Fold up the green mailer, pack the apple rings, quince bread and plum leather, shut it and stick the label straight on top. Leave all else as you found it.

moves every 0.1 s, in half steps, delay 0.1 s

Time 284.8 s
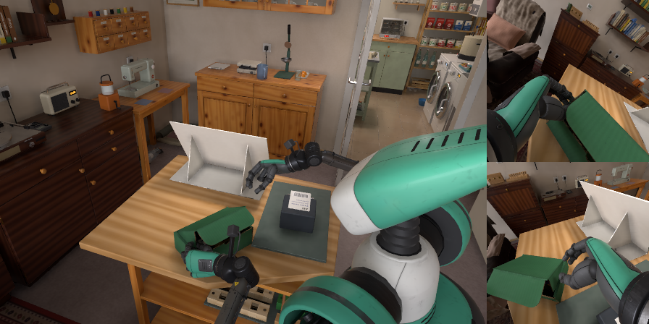C529 R513648474444572459441500581026t515527625i524567625m506567625r490540566l479539560e636644472 L470673427478543587597500525000t518458624i524442627m506444626r490457556l478458550e481668312

hold
hold
hold
R493500488503500494500t500495500i500506500m500505500
R483498471505496486500t500489500i500511500m500511500
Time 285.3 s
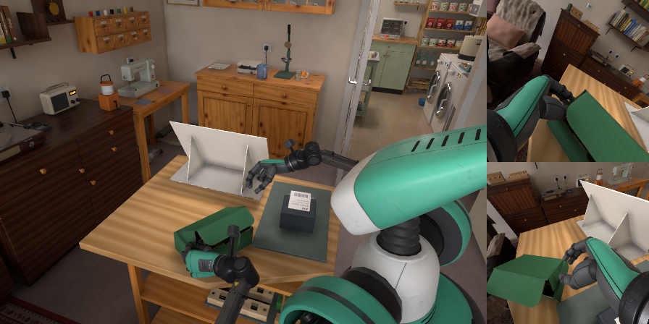C529 R513648474444572459441500581026t515526625i524567625m506568625r490540566l479539560e636644472 L470673427478543587597500525000t518458624i525442627m507444626r490457556l478458550e481668312

R468494443509492470500t500486500i500514500m500513500
R457492424513490460500
R445496413521490460500
R442506413530492465500i500501500
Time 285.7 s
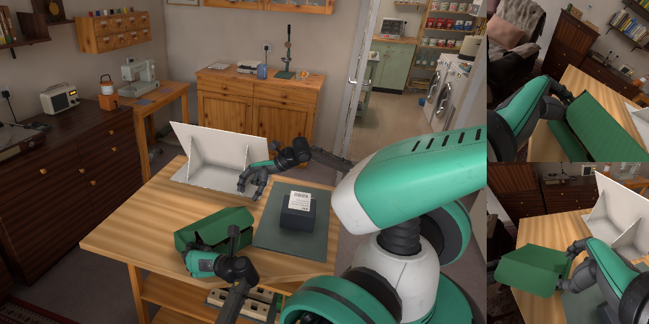C529 R506647459466587464437508577054t515512625i524582625m506581625r490540566l479539560e613643475 L470673427478543587597500525000t518458624i525442627m507444626r490457556l478458550e481668312

R444518425535496480500e389474492
R450524442535498495500
R466524463527498501500
R478516477517500502500
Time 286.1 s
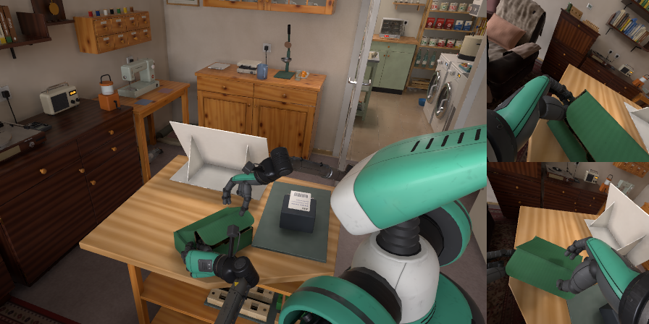C529 R497650448475595482436497577055t515512625i524582625m506582625r490540566l479539560e597641474 L469673427478543587597500525000t518458624i525442627m507444626r490457556l478458550e481668312

R490510490509500503500 Lt501475488
hold
R500504500
hold
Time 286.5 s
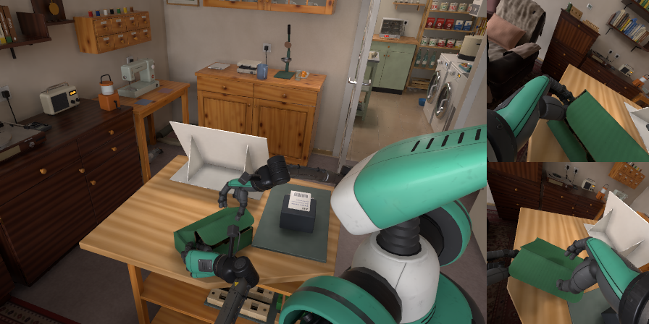C529 R495652447474596488436492576055t515512625i524582625m506582625r490540566l479539560e593641472 L469673427478543587597500525000t518458624i525442627m507444626r490457556l478458550e481668312

hold
R499508501497500497500
R499514501494500495500
R497522503491500492500
R496528504490500490500
R494526503490500490500
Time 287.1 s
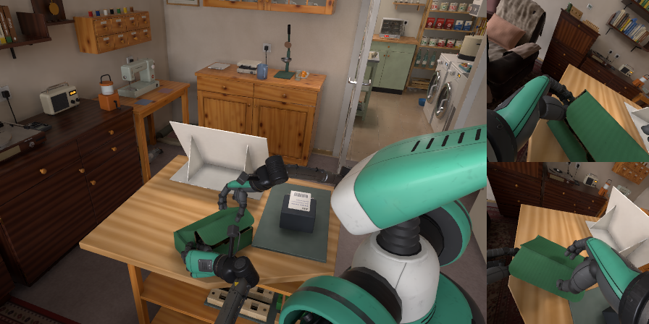C529 R495654447477596484435497576055t515512625i524582625m506582625r490540566l479539560e593642472 L469673427478543587597500525000t518458624i525442627m507444626r490457556l478458550e481668312

R496518502493500493500
hold
R500504500
hold
